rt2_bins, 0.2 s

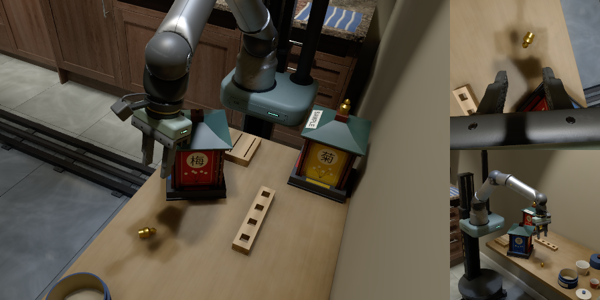R 706 24 204, 18 -5 -98, -25 -97 0, 42. Camera 1120 321 686, -71 -27 -65, -41 91 8

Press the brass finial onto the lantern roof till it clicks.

0 140 128 103 126 120 101 159
